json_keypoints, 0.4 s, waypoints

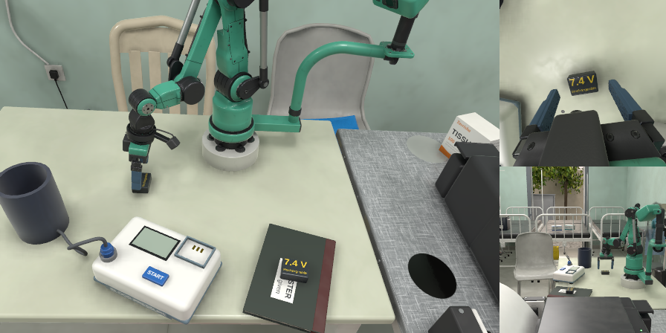R 130 -199 807, 0 -14 -99, -100 0 0, 76. Camera 736 -16 1377, -74 7 -67, 3 100 7
{"arm": {"points": [129.3, -181.7, 926.0, 177.6, -198.9, 807.4, 81.6, -198.8, 807.1]}}

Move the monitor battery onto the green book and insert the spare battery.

{"arm": {"points": [129.9, -184.0, 901.9, 178.1, -201.2, 783.2, 82.1, -201.1, 783.0]}}
